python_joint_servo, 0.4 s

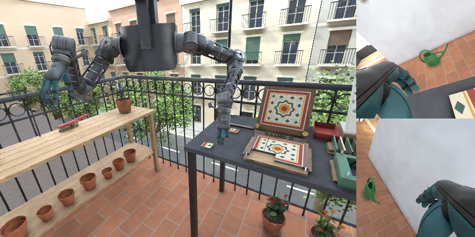R joints 33 26 -14 116 25 -104 23, 556 -243 375, 0 0 -100, 100 0 0, 96, tips 15 -12 123, 21 106 124, 4 106 125, -13 107 122. L joints -48 64 6 118 28 -28 32, 338 404 65, 0 1 -100, -99 16 0, 61, tips 14 -9 124, 24 -85 126, 7 -85 126, -10 -40 66. Torso joints 486. Base. Camera 1209 273 533, -93 -10 -36, -8 99 -6
right.servo_j([0.580, 0.455, -0.242, 2.019, 0.437, -1.809, 0.406])
right.gripper.move(0.096)
right.move_thumb(0.015, -0.012, 0.123)
right.move_index(0.021, 0.106, 0.124)
right.move_middle(0.004, 0.106, 0.125)
right.move_ring(-0.013, 0.107, 0.122)
left.servo_j([-0.844, 1.110, 0.102, 2.053, 0.481, -0.489, 0.556])
left.gripper.move(0.061)
left.move_thumb(0.014, -0.009, 0.124)
left.move_index(0.024, -0.085, 0.126)
left.move_middle(0.007, -0.085, 0.126)
left.move_ring(-0.010, -0.040, 0.066)
torso.move(0.486)
base.move(0.000, 0.000, 0.000)

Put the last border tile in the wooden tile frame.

left.servo_j([-0.768, 1.199, -0.114, 2.089, 0.474, -0.380, 0.413])
left.move_thumb(0.015, -0.009, 0.124)
left.move_index(0.023, -0.085, 0.126)
left.move_middle(0.007, -0.086, 0.126)
